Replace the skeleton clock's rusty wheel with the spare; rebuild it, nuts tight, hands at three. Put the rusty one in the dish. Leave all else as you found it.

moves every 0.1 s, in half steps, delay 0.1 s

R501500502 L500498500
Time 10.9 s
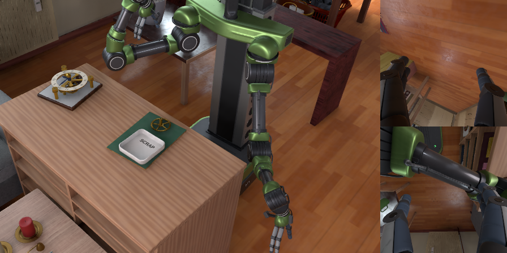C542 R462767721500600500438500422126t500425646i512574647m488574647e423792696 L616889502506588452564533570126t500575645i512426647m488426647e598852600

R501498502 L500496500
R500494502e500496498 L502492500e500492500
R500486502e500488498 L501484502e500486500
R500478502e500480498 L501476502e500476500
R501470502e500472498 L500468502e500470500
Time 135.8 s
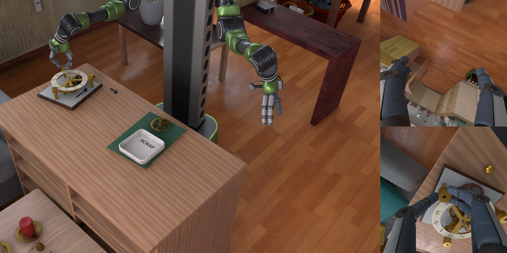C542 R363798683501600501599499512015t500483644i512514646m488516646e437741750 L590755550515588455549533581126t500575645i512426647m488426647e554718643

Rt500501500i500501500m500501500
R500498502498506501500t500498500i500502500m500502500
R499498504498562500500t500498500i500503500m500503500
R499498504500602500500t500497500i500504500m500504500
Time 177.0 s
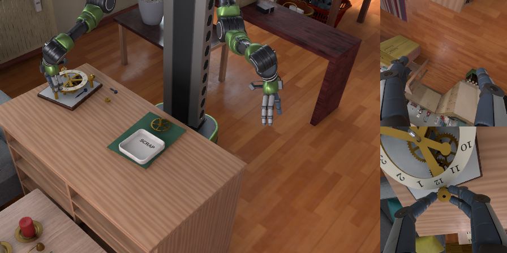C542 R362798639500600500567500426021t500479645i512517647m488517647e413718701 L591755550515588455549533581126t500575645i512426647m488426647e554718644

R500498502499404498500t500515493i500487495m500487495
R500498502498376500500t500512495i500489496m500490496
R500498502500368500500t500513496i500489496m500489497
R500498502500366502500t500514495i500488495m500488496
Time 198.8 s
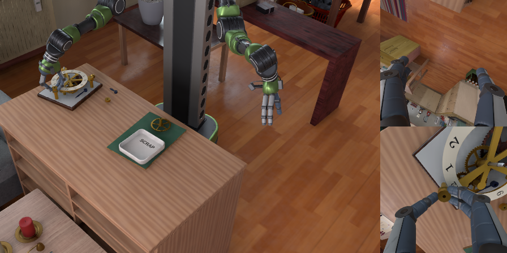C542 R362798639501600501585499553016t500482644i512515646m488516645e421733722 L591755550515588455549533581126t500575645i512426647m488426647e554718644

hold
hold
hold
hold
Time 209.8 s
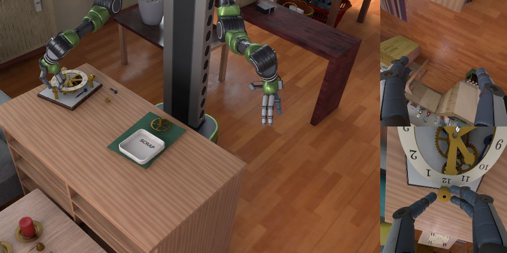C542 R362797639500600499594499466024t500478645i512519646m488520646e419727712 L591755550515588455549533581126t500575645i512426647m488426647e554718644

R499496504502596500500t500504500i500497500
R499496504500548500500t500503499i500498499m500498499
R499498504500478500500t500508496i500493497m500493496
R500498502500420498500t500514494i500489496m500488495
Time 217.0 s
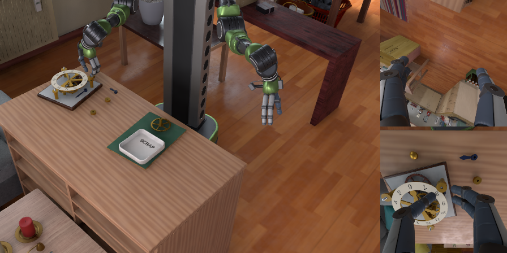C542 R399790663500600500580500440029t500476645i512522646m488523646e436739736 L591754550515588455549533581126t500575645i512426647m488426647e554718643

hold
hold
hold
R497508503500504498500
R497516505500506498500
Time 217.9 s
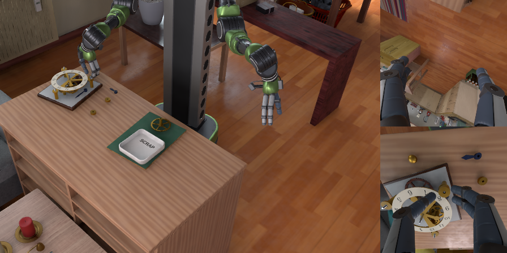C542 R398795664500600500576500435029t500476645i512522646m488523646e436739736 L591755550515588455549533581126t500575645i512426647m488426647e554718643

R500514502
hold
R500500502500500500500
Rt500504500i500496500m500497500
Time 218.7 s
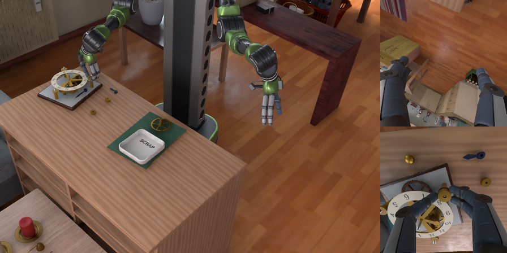C542 R398798664500600500576500435021t500481645i512519646m488520646e436739736 L591755550515588455549533581126t500575645i512426647m488426647e554718643

Rt500500499m500499500
Rt500508497i500495498m500495498
Rt500517493i500489496m500488496
R500500502500492500500t500523489i500484493m500483493
R498500501500454500500i500484493
R500498500500410500500i500483493m500483494
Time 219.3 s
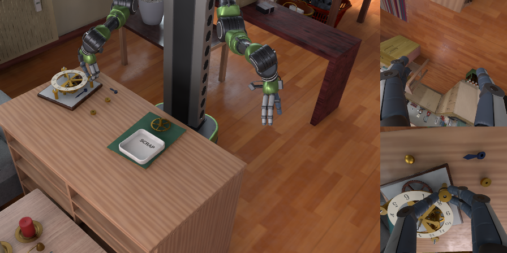C542 R398798664500600500577500436015t500484645i512516646m488518646e436739736 L591755550515588455549533581126t500575645i512426647m488426647e554718643

R500498500500380500500
R500498500498368500500
R500498500498366500500
R502498500498366501500
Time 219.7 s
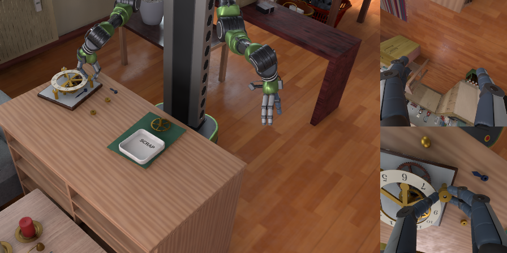C542 R398798664501600501600499494014t500484644i512515646m488517646e439740746 L590754550515588455549533581126t500575645i512426647m488426647e554718643

R502498500498370501500
R502498500498376501500
R502498500498412501500
R500498502498454501500
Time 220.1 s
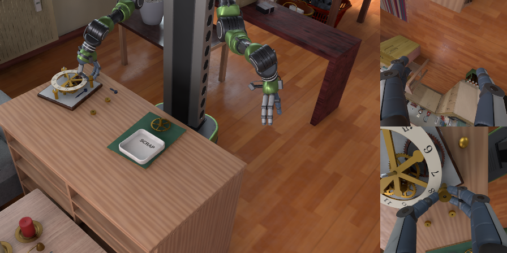C542 R398798663501600501574499568014t500484644i512515646m488517646e442741755 L590754550515588455549533581126t500575645i512426647m488426647e554718643

R500498502498484500500
hold
hold
Rt500518492i500486495m500486495
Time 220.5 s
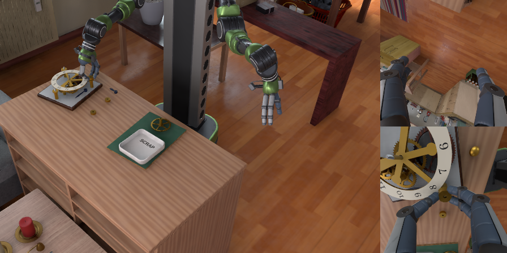C542 R398798663500600501558499581014t500484644i512515646m488517646e442741757 L591755550515588455549533581126t500575645i512426647m488426647e554718643

R501498504500510500500t500508497i500494498m500494498
R501498504500544500500t500499500i500501500m500501500
R501500504500584500500t500498500i500502500m500502500
R499500504500612500500t500498500i500503500m500503500
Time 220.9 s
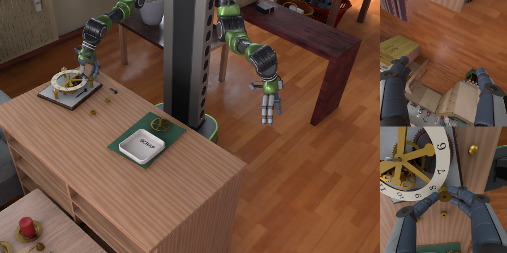C542 R398798663500600501561499579016t500483645i512515646m488517646e442741757 L591755550515588455549533581126t500575645i512426647m488426647e554718643

R499500504500626502500t500497500i500504500m500504500
R497498503500632502500t500496500i500506500m500504500
R497498503500634502500t500498501i500499501m500498501
R497498503500634502500t500498501i500496501
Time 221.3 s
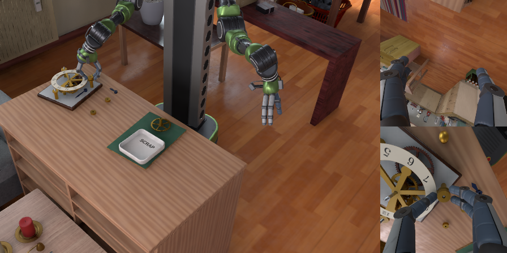C542 R398798664501600500597499523023t500479645i512519646m488521646e440741749 L591755550515588455549533581126t500575645i512426647m488426647e554718643

R499498504500632500500i500496500m500496500
R500498502502596500500t500503499m500498499
R500498502502546500500t500508498i500496498m500495498
R498500501500478498500t500514495i500491496m500491496
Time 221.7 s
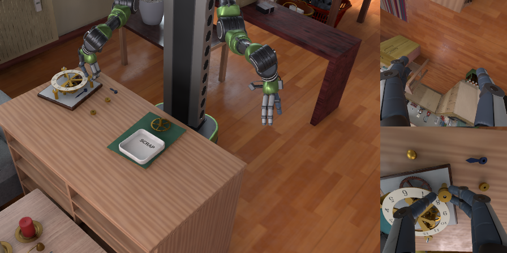C542 R398798664500600499580500440023t500478645i512517647m488519647e436739737 L591755550515588455549533581126t500575645i512426647m488426647e554718643

R498500501500420498500t500516494i500488495m500487495
R498498501500384498500
R500498500500370500500i500488496m500488496
R500498500498366500500
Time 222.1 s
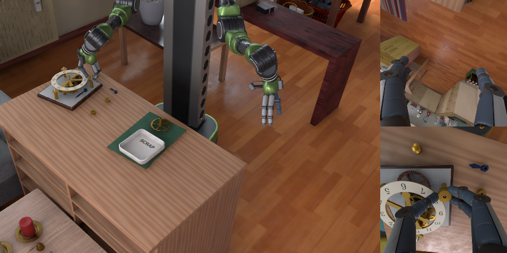C542 R398798664501600500592499460016t500483644i512516646m488517646e438740742 L591755550515588455549533581126t500575645i512426647m488426647e554718644

R500498500498366500500
R500498500498370500500
R502498500498374501500t500513495i500490496
R500498500496404501500t500506498i500495498m500495498
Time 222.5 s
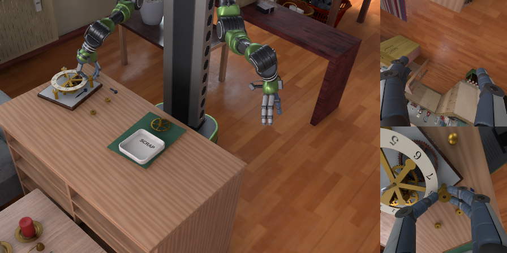C542 R398798663501600502587498549016t500483644i512515646m488517646e441741753 L591755550515588455549533581126t500575645i512426647m488426647e554718643

Rt500499500i500501500m500501500
R500498502498508500500t500498500i500501500m500502500
R499498504500564500500t500497500i500502500m500502500
R499500504500602500500t500497500i500503500m500503500
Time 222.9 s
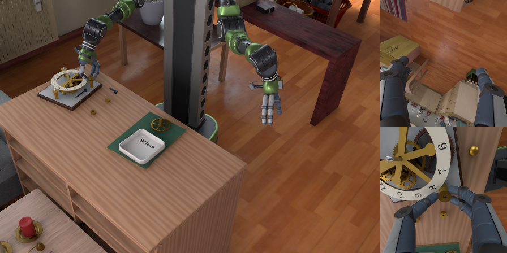C542 R398798663500600501562500578020t500481644i512517646m488519646e442741757 L591754550515588455549533581126t500575645i512426647m488426647e554718643

R499500504498624500500
R498498501498630501500i500504500m500503500
R498498501500634502500t500498501i500504500
R500498502500634502500t500502501i500496500m500496500
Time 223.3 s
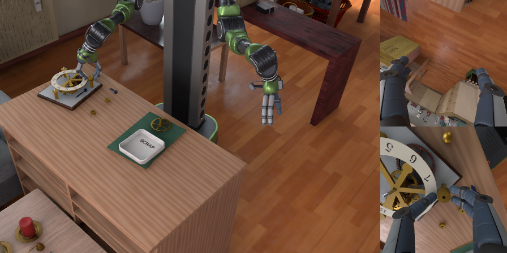C542 R398798664501600500598499521025t500478644i512520646m488521646e440741750 L591755550515588455549533581126t500575645i512426647m488426647e554718643

R499498504500634500500i500496501m500497501
R499498504502612500500t500504501m500497501
R499498504502568499500t500502500i500501500
R500498502502506499500t500503499i500497499m500498499
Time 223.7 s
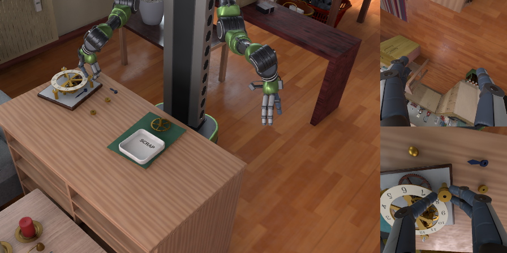C542 R398798664500600499587500451022t500479645i512518647m488520646e437739738 L591755550515588455549533581126t500575645i512426647m488426647e554718643

R500500502500442498500t500508496i500493497m500493497
R500500502500396500500t500510496i500491497m500492497
R500498502500372500500t500511496i500490497m500492498
R500498502500366500500t500512496i500489497m500491498
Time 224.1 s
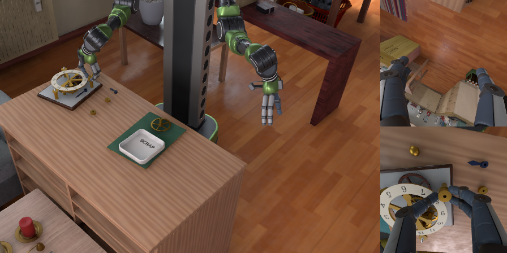C542 R398798664501600500592499462018t500482644i512517646m488518646e437740740 L591755550515588455549533581126t500575645i512426647m488426647e554718644

R500498502498366500500t500513495i500489496m500490497
R500498502498368500500t500515494i500488496m500489496
R501498502498372500500m500488496
R500498500498388501500
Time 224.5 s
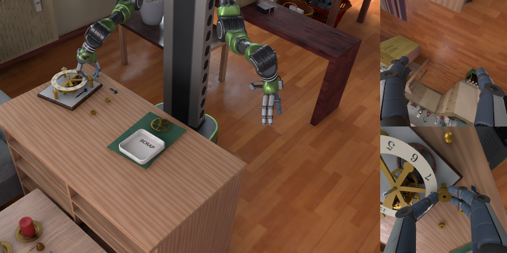C542 R398798663501600501595499532016t500483644i512516646m488517646e441741753 L591755550515588455549533581126t500575645i512426647m488426647e554718643

R500498500496428501500m500489496
R500498502496466501500
hold
hold
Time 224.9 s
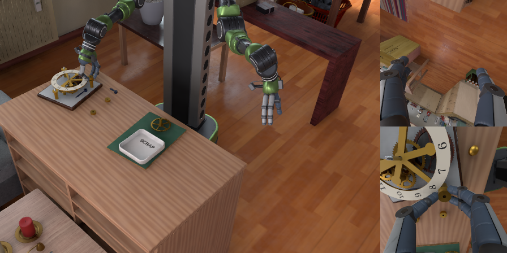C542 R398798663500600501559500581016t500483644i512515646m488517646e442741757 L591754550515588455549533581126t500575645i512426647m488426647e554718643

hold
Rt500510496i500492497m500493497
R497498503500508500500t500502499i500498499m500498499
R497498505500544500500t500499500i500501500m500501500
R497498505500584500500t500498500i500502500m500502500
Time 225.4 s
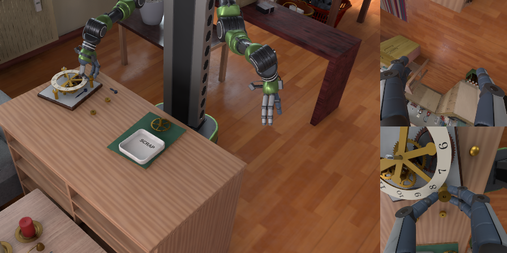C542 R398798663500600500559500581017t500482644i512516646m488517646e442741757 L591755550515588455549533581126t500575645i512426647m488426647e554718643

R499498504500614500500t500497500i500504500m500503500
R497498503500626500500t500496500i500505500m500504500
R498498501500632502500m500503500
R498498501500634502500t500500501i500498500m500498500
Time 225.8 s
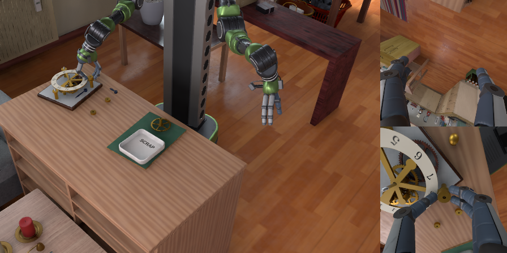C542 R398798664501600500594499533024t500479644i512519646m488521646e440741752 L591755550515588455549533581126t500575645i512426647m488426647e554718643

R500498502500634502500t500503501i500496500m500496500
R499498504500630500500
R499498504500596500500t500504500i500501500m500496500
R500498502502548499500t500502499i500498499m500498499
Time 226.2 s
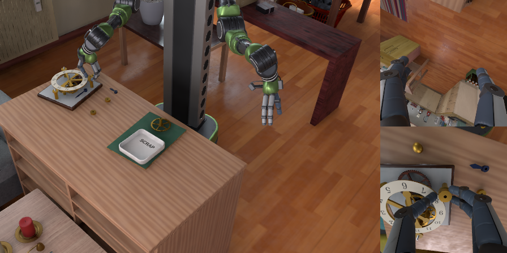C542 R398798664500600499592500462023t500479645i512518646m488520646e437740740 L591755550515588455549533581126t500575645i512426647m488426647e554718643

R498500501502478499500t500507497i500493498m500494498
R498500500500420498500t500512495i500488496m500490496
R500500502500382498500t500510496i500490497m500491497
R500498502498370500500i500490497
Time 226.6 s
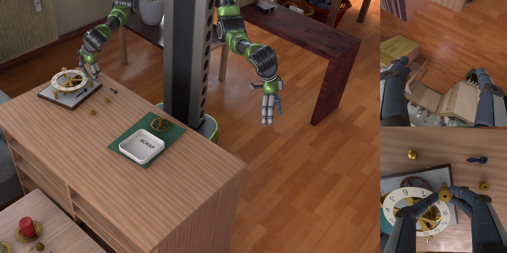C542 R398798664500600500588500452016t500484644i512518646m488517646e437739739 L591755550515588455549533581126t500575645i512426647m488426647e554718644

R500498502498366500500t500507497i500491497m500494498
R500498502498366500500t500509496i500490496m500492497
R500498502498370500500t500511496i500489496m500491497
R501498502498374501500
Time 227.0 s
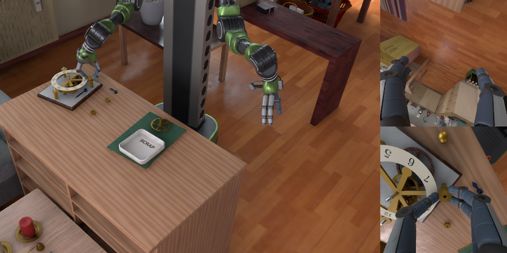C542 R398798663501600501595499531016t500484644i512516646m488516645e440741751 L591755550515588455549533581126t500575645i512426647m488426647e554718643

R500498502498404501500t500506498i500495499m500496499
Rt500499500i500501500m500501500
R499498504498508500500t500498500i500502500m500502500
R499498506498562500500t500497500i500503500m500503500
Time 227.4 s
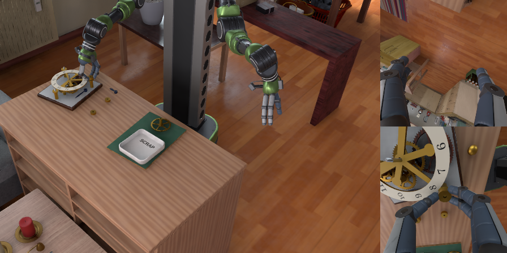C542 R398798663500600501560500580017t500483644i512517646m488517646e442741757 L591755550515588455549533581126t500575645i512426647m488426647e554718643

R499500506499602498500t500497500i500504500m500504500
R499500504498624500500i500503500m500503500
R498498501500632500500
R498498501500634502500t500499500i500502500m500502500
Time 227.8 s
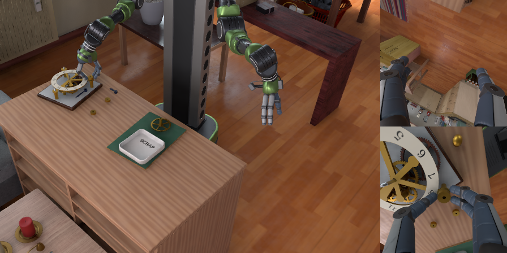C542 R398798664501600500591499540024t500479644i512520646m488521646e441741753 L591754550515588455549533581126t500575645i512426647m488426647e554718643

R500498502500634502500t500502502i500496501m500497501
R501498504502634500500
R499498504502612500500t500503501i500495500
R499498504502568500500t500501499i500498499m500499499
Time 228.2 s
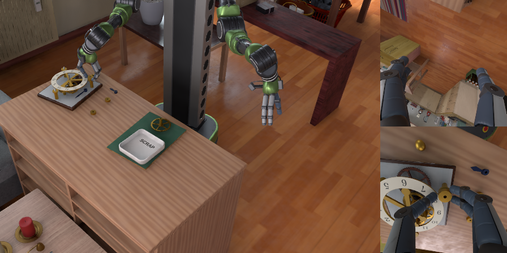C542 R398798664500600499591500460022t500480646i512519647m488520647e437740741 L591755550515588455549533581126t500575645i512426647m488426647e554718643

R500498502500506498500t500506497i500496498m500495498
R500500502500442498500t500511496i500491497m500491497
R498500501500396498500t500515494i500487495m500487496
R498498501500372500500t500509497i500491497m500492498
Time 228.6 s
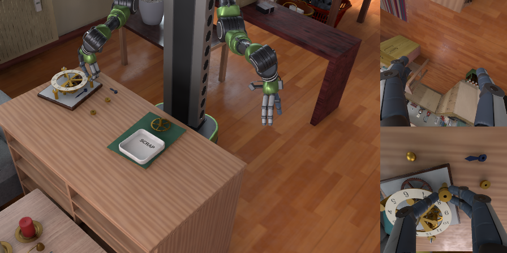C542 R398798664500600500584500446016t500484644i512517646m488518646e436739738 L591755550515588455549533581126t500575645i512426647m488426647e554718644

R500498500500366500500t500509496i500491496m500492497
R500498500500366500500t500510496i500490496m500491497
R501498502498368500500t500512495i500488496m500489496
R501498502498372500500t500513495i500489496m500490496
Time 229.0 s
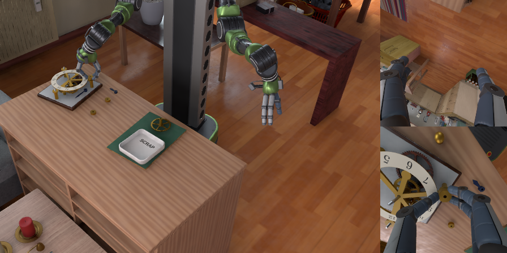C542 R398798663501600501597499522015t500484644i512516646m488517646e440741750 L591755550515588455549533581126t500575645i512426647m488426647e554718643

R500498502496388499500t500514494i500488496m500489496
R500498502496428501500i500489496
R499498504496466501500
R499498504
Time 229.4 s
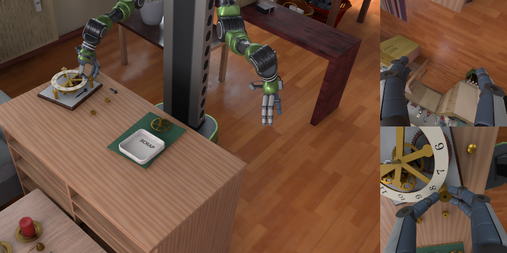C542 R398798663500600501562499579015t500484644i512515646m488517646e442741757 L591755550515588455549533581126t500575645i512426647m488426647e554718643

hold
hold
R499498504500502498500t500509497i500492498m500493498
R499498504500510498500t500502499i500498499m500498499
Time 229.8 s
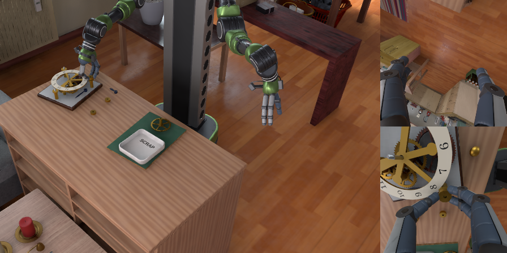C542 R398798663500600500558500581015t500484644i512516646m488517646e443741757 L591755550515588455549533581126t500575645i512426647m488426647e554718643

R499498506500544498500t500499500i500501500m500501500
R499498506500582500500t500498500i500502500m500502500
R499498504500612500500t500497500i500504500m500503500
R499498504500626500500t500497500i500505500m500504500
